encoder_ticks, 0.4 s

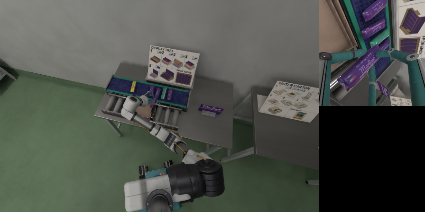R joints 34 -6 -48 83 -26 -113 109, 626 -74 113, 44 -55 -72, 10 -76 64, 30, tips 0 -23 199, 14 8 198, -21 13 199. Torso joints 480. Base. Head -10 62. Camera 41 -15 1111, 46 -8 -88, -17 -99 0
2432,1982,1501,2990,1757,766,3288,30,0,-23,199,14,8,198,-21,13,199,480,0,0,2048,1935,2754

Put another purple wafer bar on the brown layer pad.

2426,1893,1437,2813,1722,779,3351,15,-1,-12,196,12,7,197,-9,-1,194,480,0,0,2048,1936,2754
